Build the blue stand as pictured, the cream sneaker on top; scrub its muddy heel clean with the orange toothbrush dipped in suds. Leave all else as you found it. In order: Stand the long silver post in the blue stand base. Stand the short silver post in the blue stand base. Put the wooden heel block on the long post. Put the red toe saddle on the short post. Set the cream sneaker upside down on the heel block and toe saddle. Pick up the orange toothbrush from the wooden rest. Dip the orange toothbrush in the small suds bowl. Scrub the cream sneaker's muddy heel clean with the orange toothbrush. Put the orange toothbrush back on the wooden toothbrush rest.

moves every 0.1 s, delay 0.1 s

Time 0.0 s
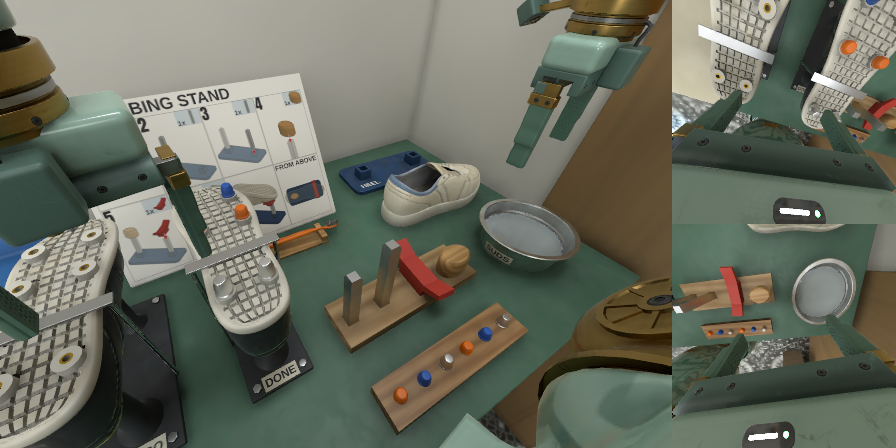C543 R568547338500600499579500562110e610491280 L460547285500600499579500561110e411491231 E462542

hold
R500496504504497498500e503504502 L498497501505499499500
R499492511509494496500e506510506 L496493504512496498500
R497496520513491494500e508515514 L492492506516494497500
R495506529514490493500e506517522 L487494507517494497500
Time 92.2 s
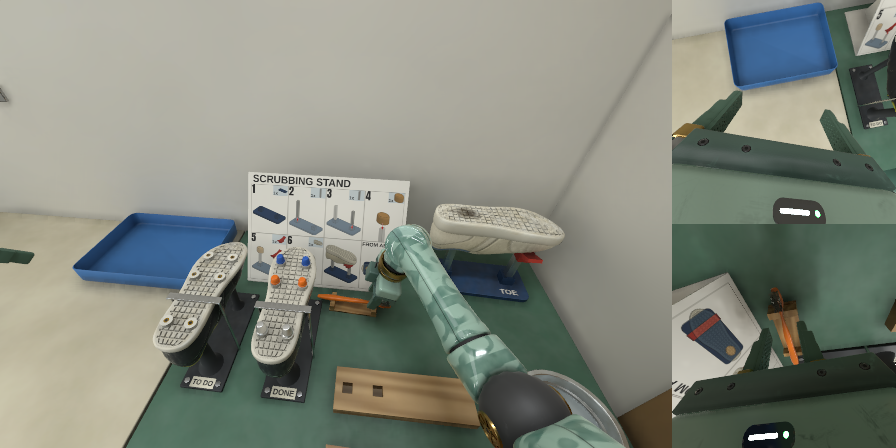C539 R519646359477596516484512402036e554594281 L354589345518580557587513453109e363537244 E508539

R484511504
R488515502
R493517501
R497512500
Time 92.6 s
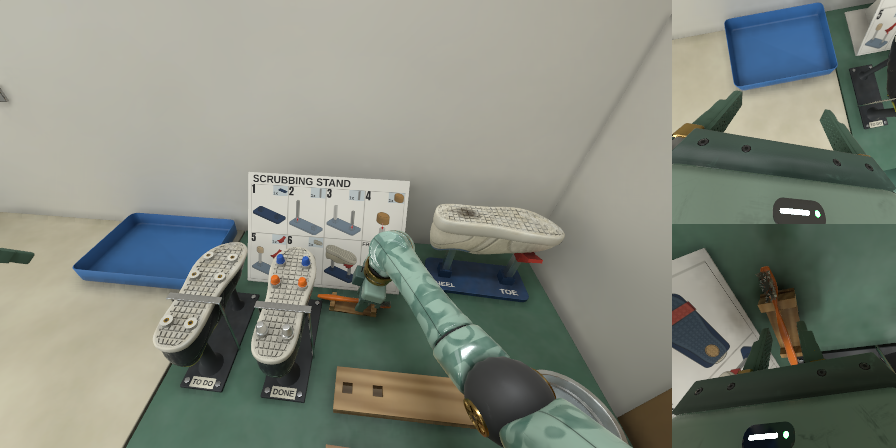C539 R514652360477596516485512402036e550590283 L354589345518580557587513453109e363537244 E508539

R500504500
hold
R501499500500499500464
hold
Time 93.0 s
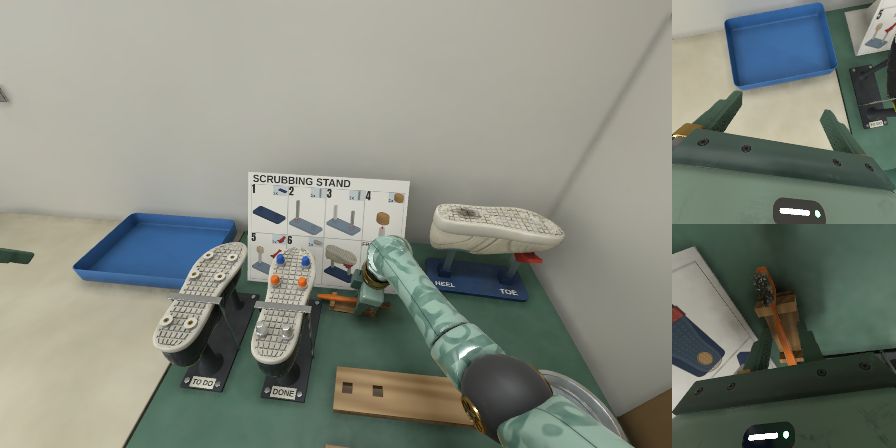C539 R514653360477596516485512402024e549590284 L354589345518580557587513453109e363537244 E508539

hold
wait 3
R501498499
R504490499
R510483499
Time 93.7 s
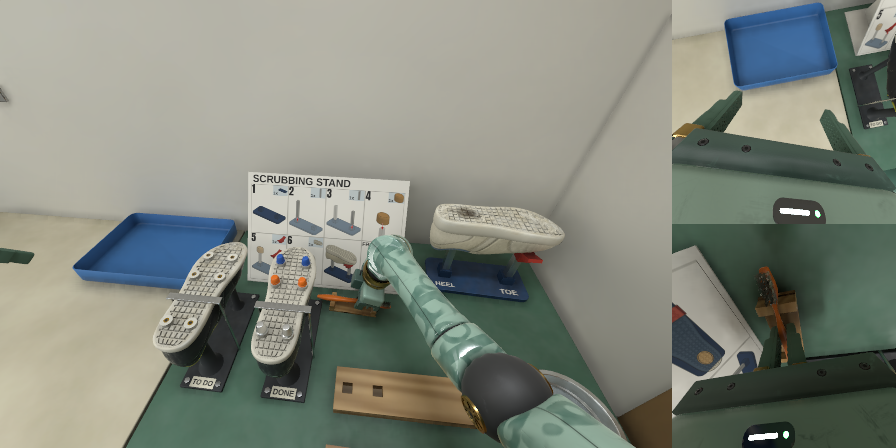C539 R514652360477596516485512402009e550591283 L354589345518580557587513453109e363537244 E508539

R517483498
R521487497
R523488496
R522489496
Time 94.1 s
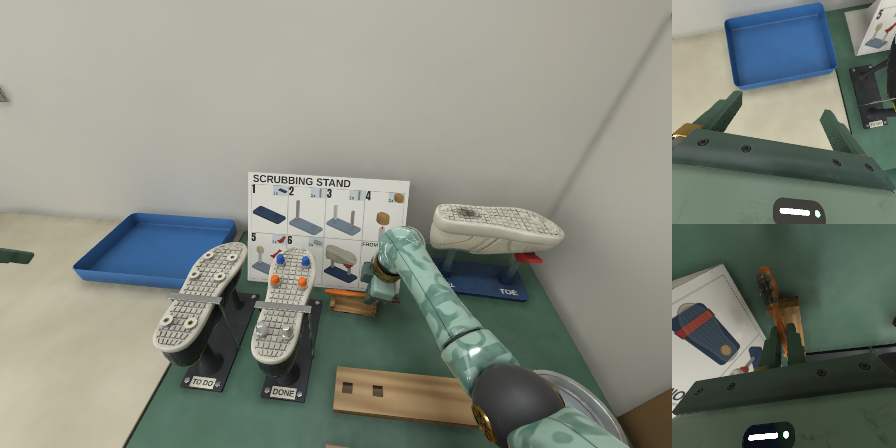C539 R521646359477596516485513402009e555594281 L354589345518580557587513453109e363537244 E508539

R514493498500500500500
R505498499
hold
hold
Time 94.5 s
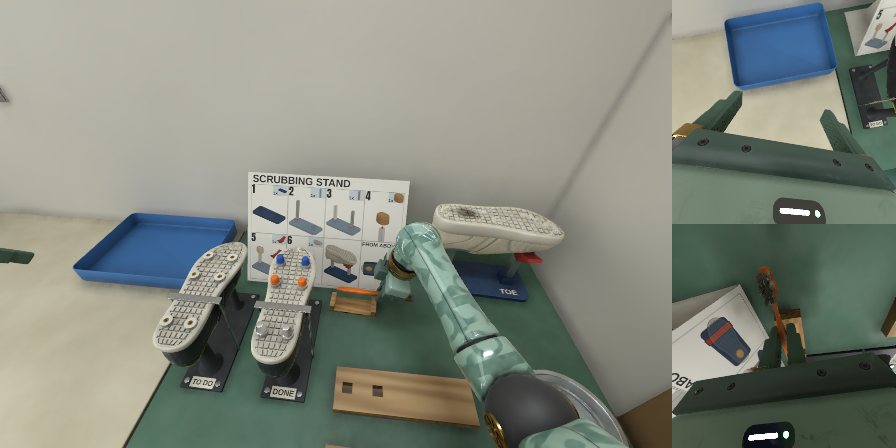C539 R526644358477596516485512402009e557595280 L354589346518580557587513453109e363537244 E508539

R500489500e503498502
R500479500501501501500
R503478499505504504500
R507484497510508508500
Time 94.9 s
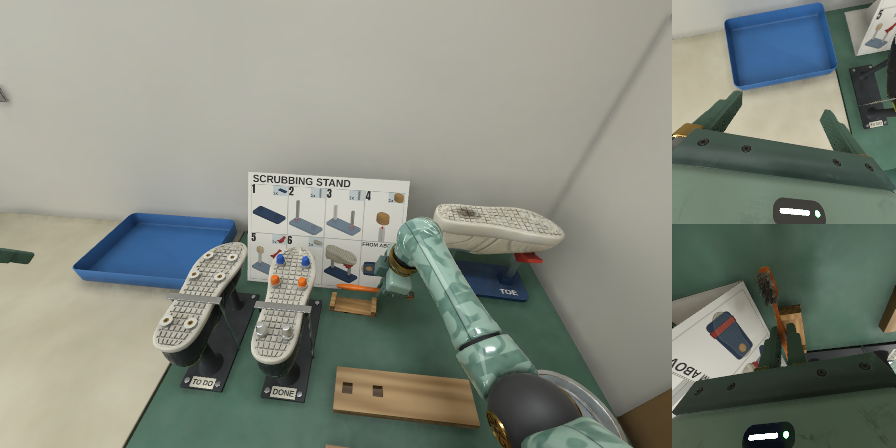C539 R526639358476596517485513402009e558595280 L354589345518580557587513453109e363537244 E508539

R516488492513511510500
R525491485513512510500
R534494477512511510500
R540495471511510509500
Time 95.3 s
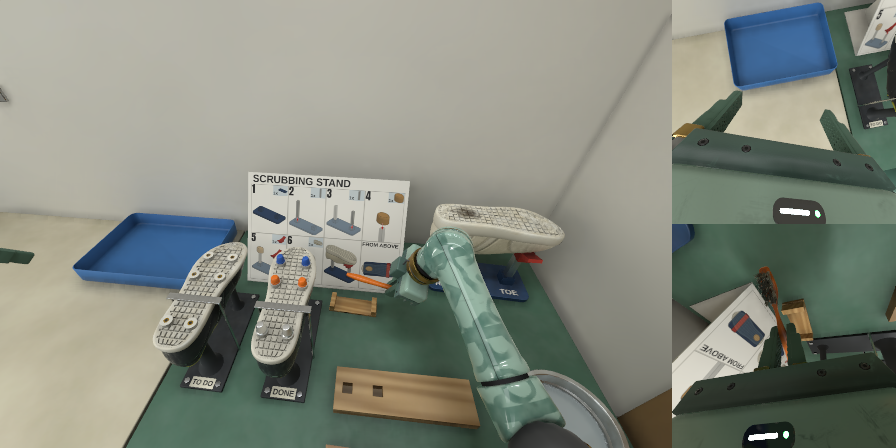C539 R534633354467586538466527410009e566609263 L354589345518580557587513453109e363537244 E508539

R543496468510510508500
R543496466509509508500
R543495465508508507500
R543495464507507506500
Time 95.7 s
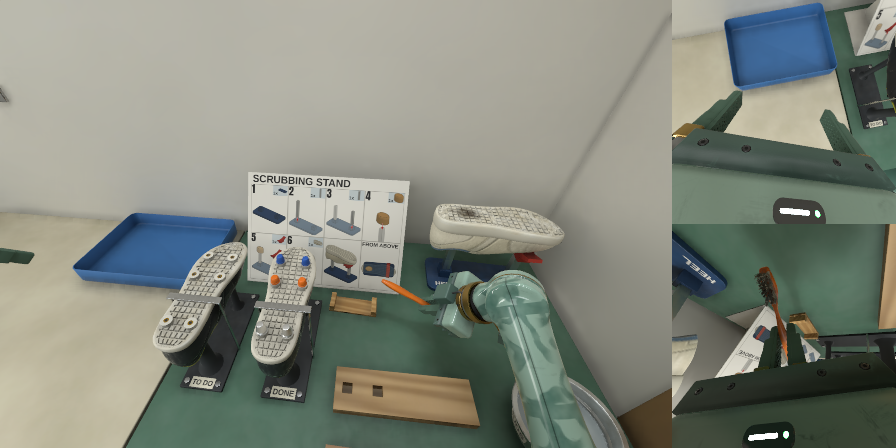C539 R552631340463575555451534420009e576617240 L354589346518580557587513453109e363537244 E508539

R542494463506506506500
R541493462505506506500
R541493461505506505500
R540493460505506505500
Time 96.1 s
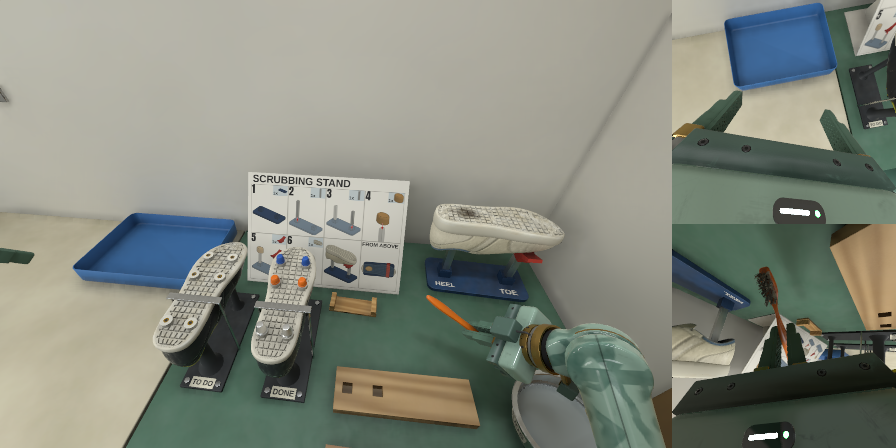C539 R569628324463567564441536428009e584617220 L354589346518580557587513453109e363537244 E508539

R540493460504506505500
R539494460503507504500
R536503461502508504500e495491458
R531513465502508504500e485494464
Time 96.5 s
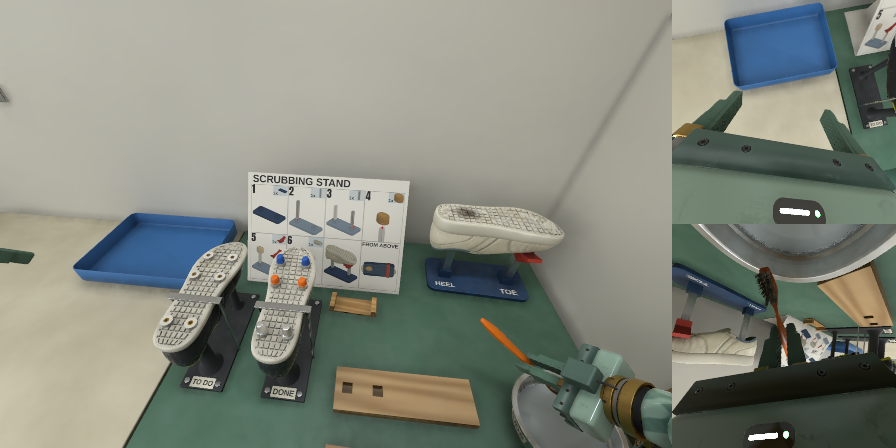C539 R586626308465561571432536436009e586613200 L354588346518580557587513453109e363537244 E508539

R519527478501505503500e481499480
R508537491e480504495
R501542499
R500539501
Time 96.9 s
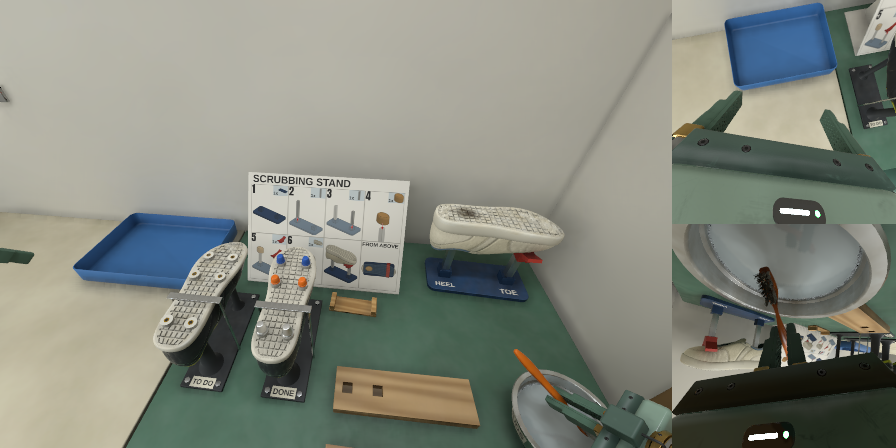C539 R593638300467559573427534440009e579614196 L354588346518580557587513453109e363537244 E508539

R504524505
R507508508
R502502503
R496499495
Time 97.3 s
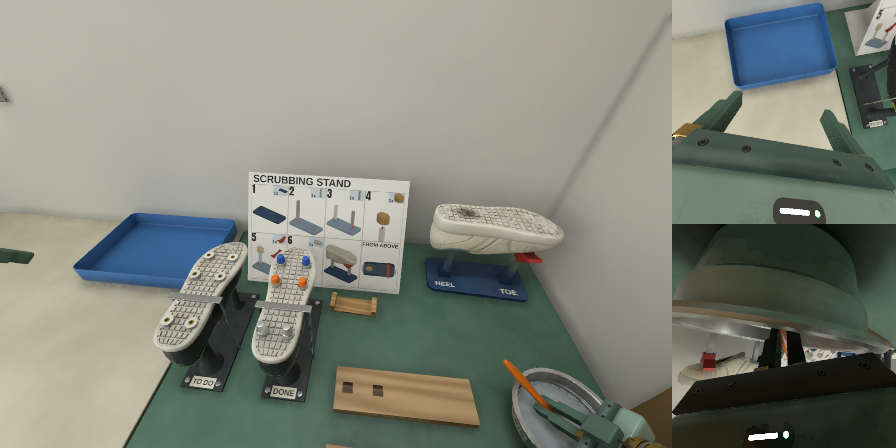C539 R594646302467561572427533440009e579614198 L354589346518580557587513453109e364537244 E508539

R495485493e495498491
R497468497e503496493
R499459500e515494495
R500457501e520493497 L502498500500500499460
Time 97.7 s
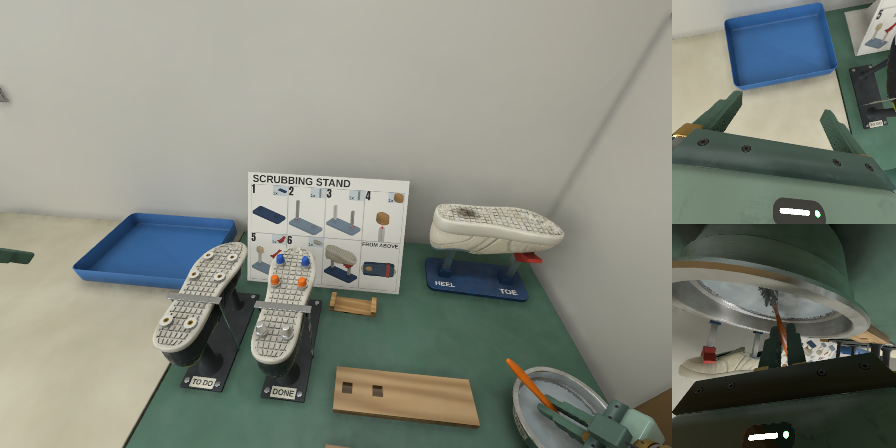C539 R592637300468560573427534440009e581613195 L354589346518580557587513453109e363537244 E508539

R495453505505496499500e520494500 L510490497501501496460
R487450509510492497500e519495505 L520480495502502492460
R478454515511490497500e514500512 L534478494503502490470
R470460520511490497500e508504520 L547481495503502490500
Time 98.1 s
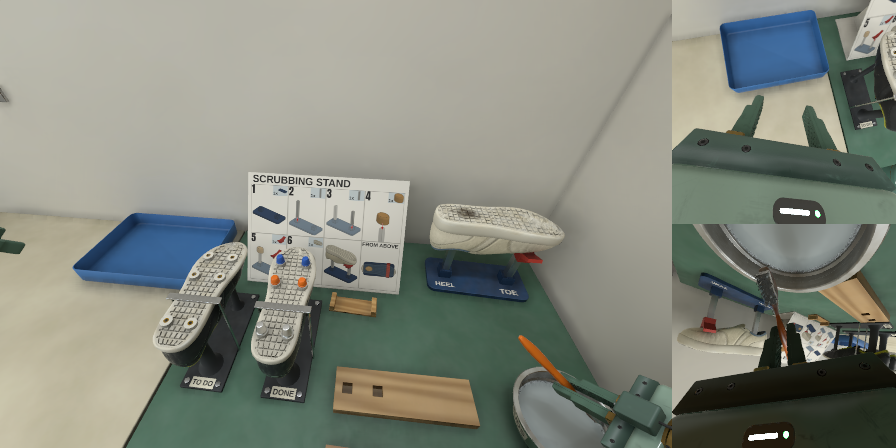C539 R589617303464554576433541438009e588611197 L359583344525577558588508452040e363535241 E508539

R466468523511491498500e501507524 L554486497502502491500
R466475523510491498500e496508525 L556489497502503492500
R466480522509492498500e493509526 L557491497503503493500
R465483522509493498500e490509526 L556492497503503493500
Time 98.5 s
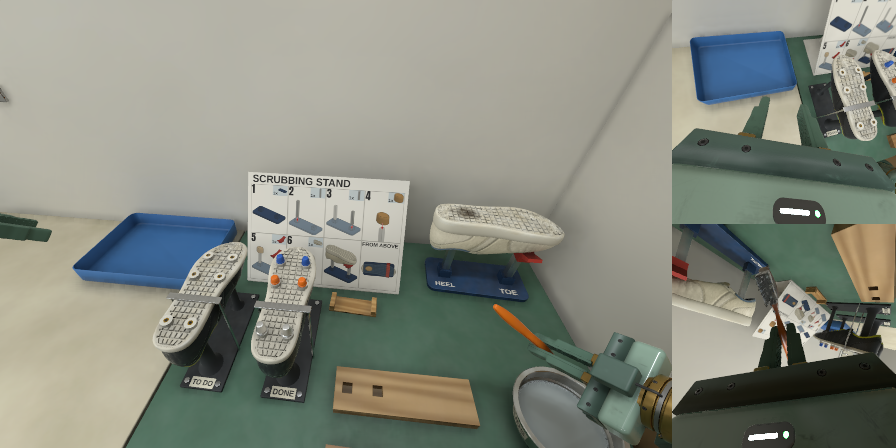C539 R575605312455544578443553437009e587614208 L382578343536572560586499450040e363533236 E508539

R465486522508494498500e487509526 L557494497502503493500
R466488522508493498500e485508526 L557495498502503494500
R466490522508493499500e483507525 L557496498502503494500
R465491522508494499500e481506525 L557497497503503494500
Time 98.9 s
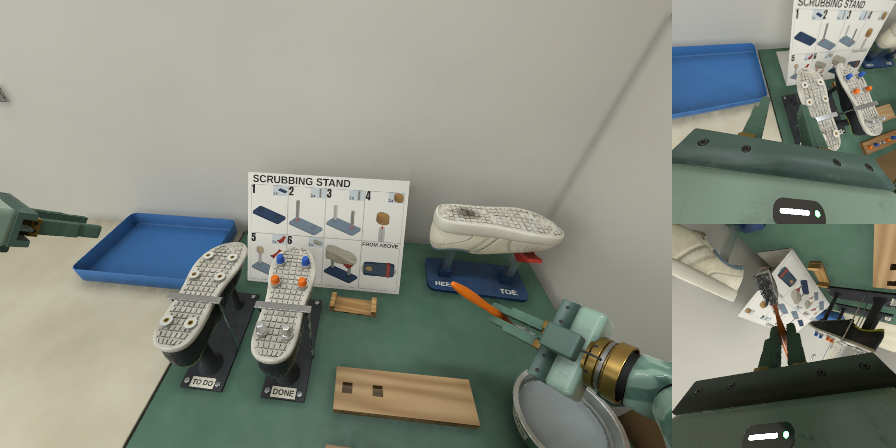C539 R560599321449536578451562439009e581618219 L406575342544566561584493447040e363532238 E508539

R466492522508494499500e480505524 L556498497503503494500
R465493522508494499500e479503523 L557498497502504494500
R465494522508494498500e479502522 L557498498502504494500
R464494522509493498500e479501522 L556499498503503494500
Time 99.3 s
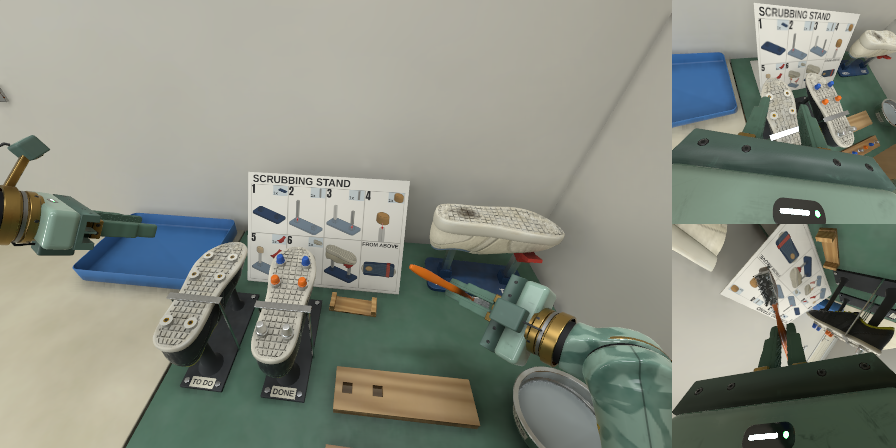C539 R545596331442528577457570442009e572619229 L430574341552560561581488443040e363536247 E508539

R463494522509493499500 L556500497503503494500
R463495523510493499500 L556500497503504494500
R461495524511492498500 L556501498503505493500
R459494526511492498500 L555502499503505493500
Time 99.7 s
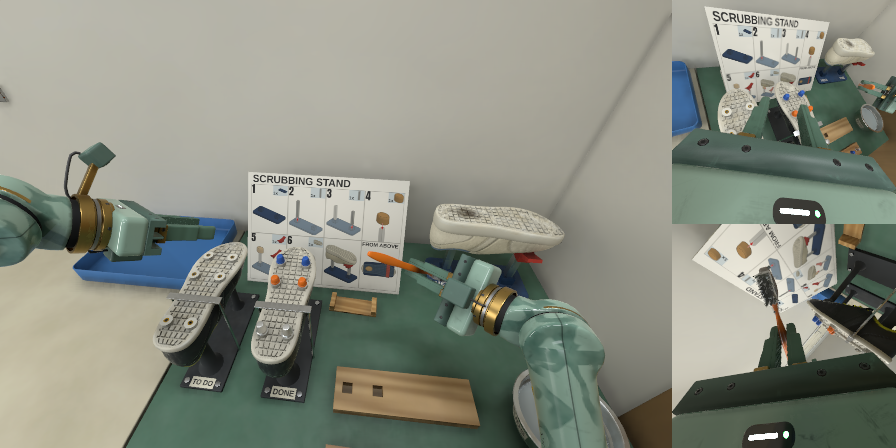C539 R529593341435519574465578449009e564619239 L454574340560553560577484438040e366546261 E508539

R457492527512491498500e479493528 L554503500503505492500
R455490527514491498500 L551504501504506492500
R454488527515490498500 L542505504504507492500
R458487525514491498500 L532505505504506492500
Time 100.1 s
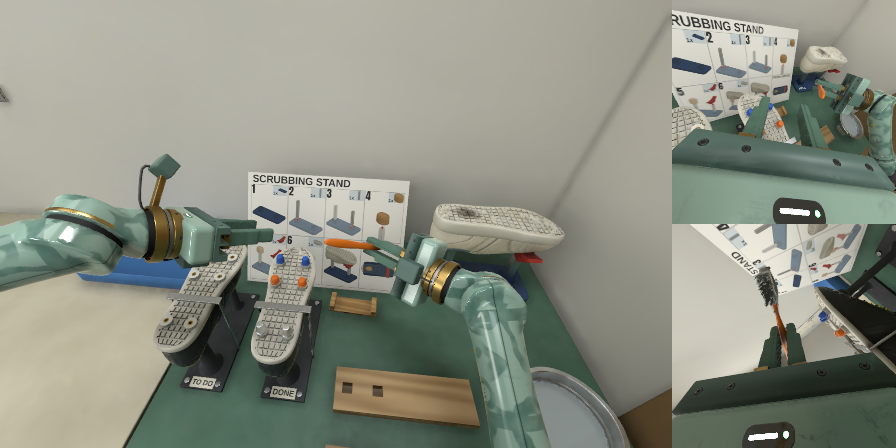C539 R509589352426508567474588461009e556615252 L476576340570543557569479431040e374559276 E508539

R475491515509494499500 L518503504503504495500
R491496505
L500499499
hold
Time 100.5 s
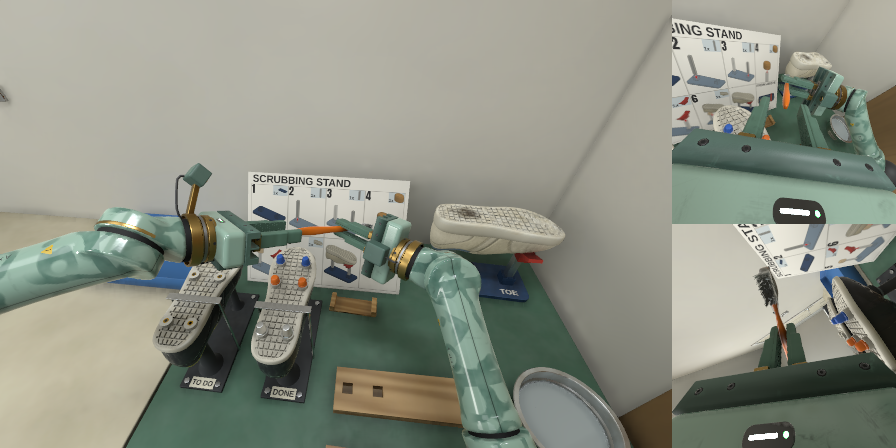C539 R500586357421502562478592469009e555612257 L483577342575537555564477427040e377562278 E508539

hold
hold
hold
hold
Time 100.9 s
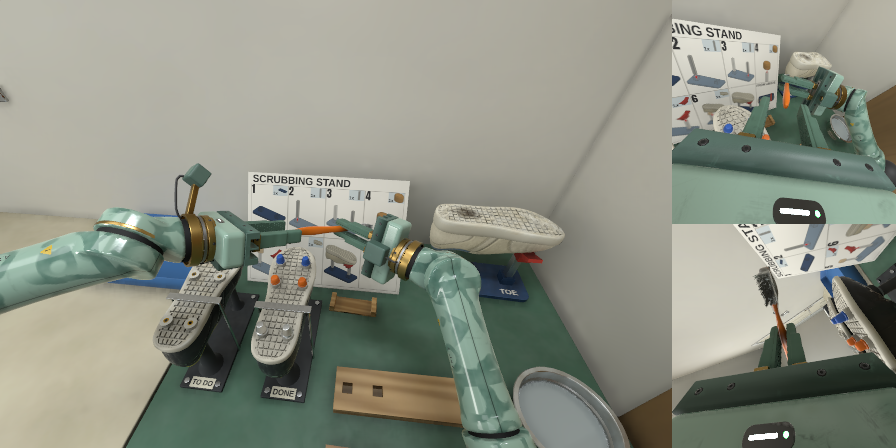C539 R500587357421502562478592469009e555612257 L483577342575537555564477427040e377562278 E508539

hold
L510504505498500499500
L519507511497500498500e515512517
L523509515497500497500e519513520
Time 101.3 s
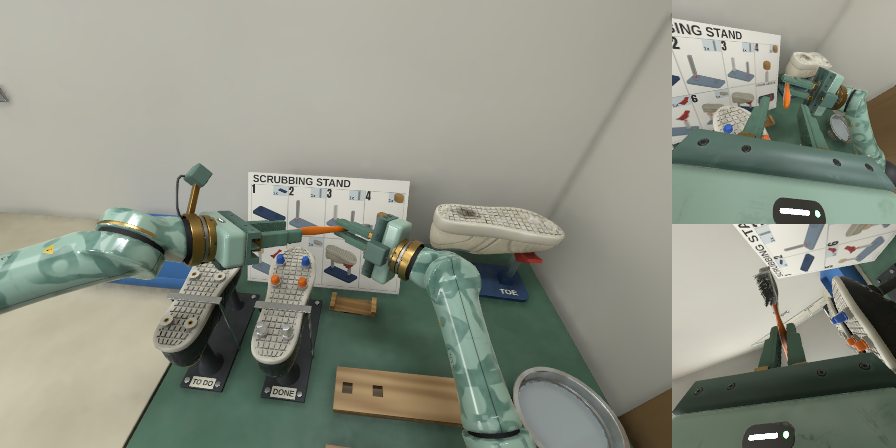C539 R501587358421502562478592469009e555612257 L485578343576537554564475427040e380565282 E508539

L522509515498500498500
L521509513499500498500
R500499499 L520509512499500498500
L513506508499500499500
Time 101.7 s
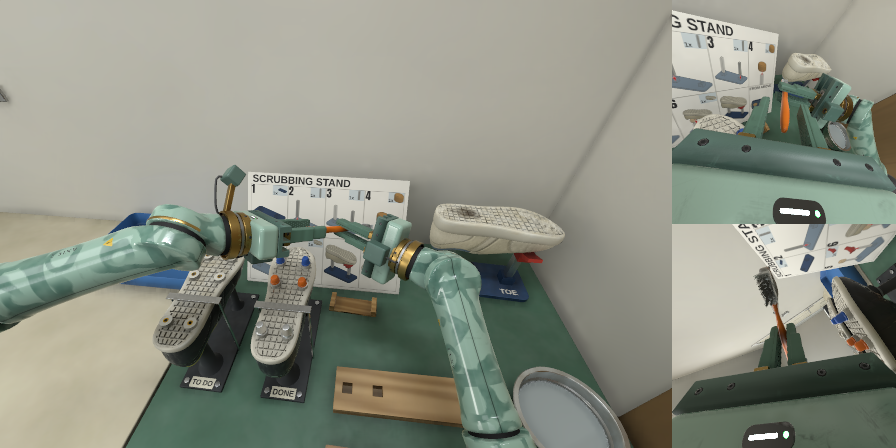C539 R500586357421502562478592469009e555612257 L495582349577536553563471428040e388570289 E508539

hold
hold
L499499499500500500460
L500499499
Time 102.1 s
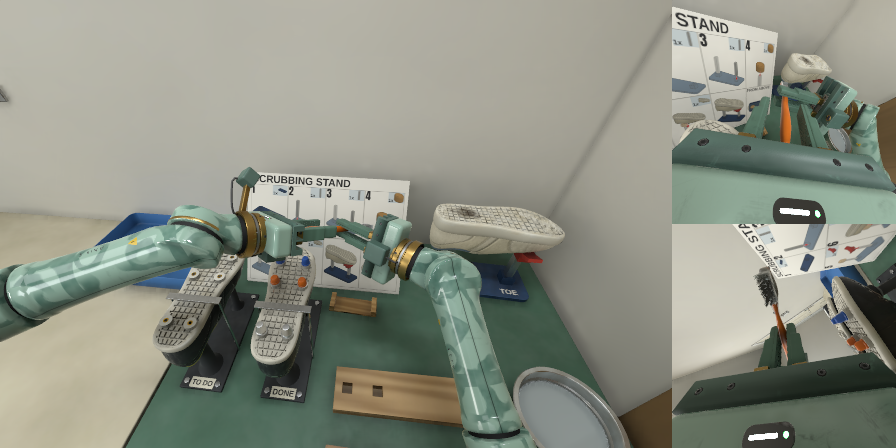C539 R501586357421502562477592469009e555612257 L497583351577536553563470428040e389571290 E508539

hold
hold
hold
hold
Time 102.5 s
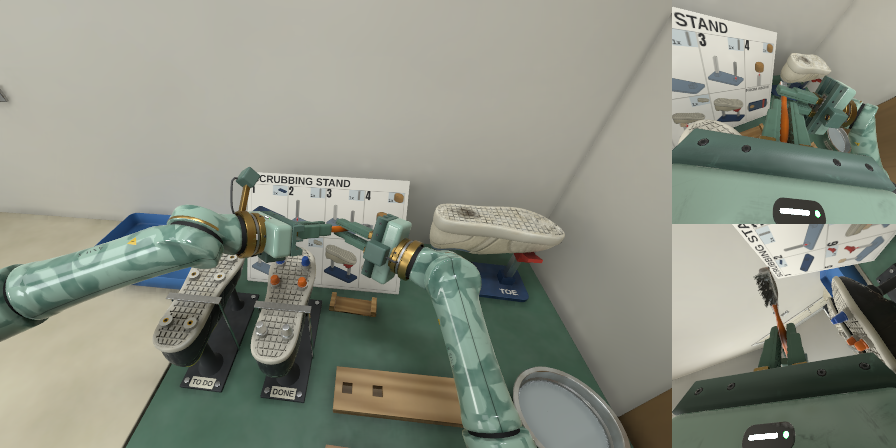C539 R500586357421502562477592468009e555612257 L497583351577536552562470428010e389571289 E508539

R501499499500500500529
hold
hold
hold
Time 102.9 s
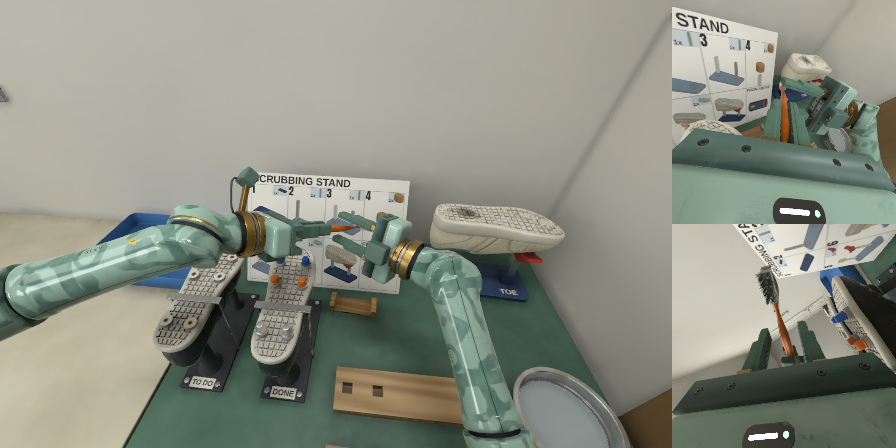C539 R501586357421502561478592468038e555612257 L497583351577536553563470428010e389571289 E508539

hold
hold
R509500492 L496499503
R525499480 L488500509
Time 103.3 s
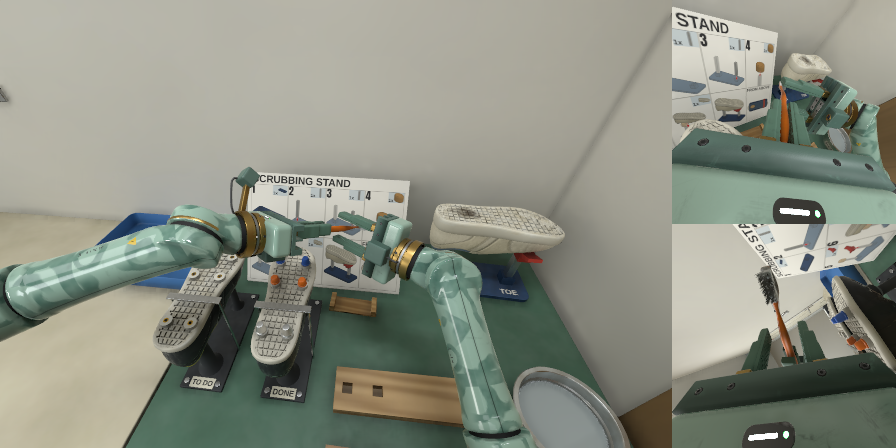C539 R501586357421502561477592468038e556613256 L497583351577536553563470428010e389571289 E508539

R533498477501502499540e518510477 L488498510504500502500
R528496485503506498540 L497493507510501506500
R525497495504508498540 L505492505515501509500
R529500500504509498533 L511494506517502510500
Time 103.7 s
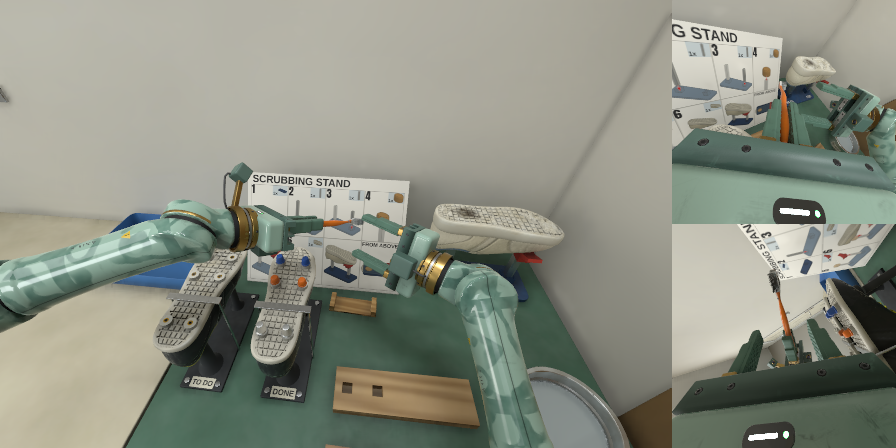C539 R513586350425502566478593472086e561616248 L494582355576535555563481425010e389569290 E508539

R537503502503509498500 L517496507517503510500
R542506502503509498500 L521497508516503511500
R545509502503510497500e510503487 L523499508516502511500
R547512502503510497500e510503487 L525500508516503510500
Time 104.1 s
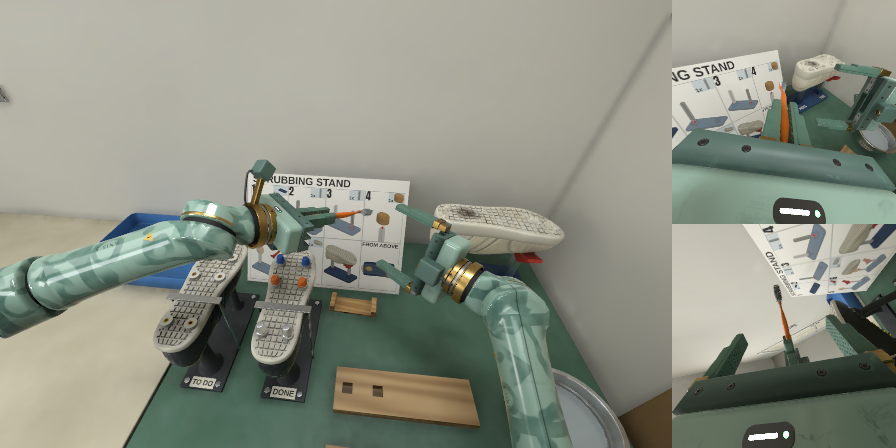C539 R529588351434501575477595479110e566618243 L501580358573532561561510421010e396572295 E508539

R549513503502510497500e512502488 L527501507516503510500
R550514503502510497500e514501489 L529502507515503511500
R551515502502510497500e513501489 L530502507515504511500
R550516502502510497500e511501490 L530502506516504511500
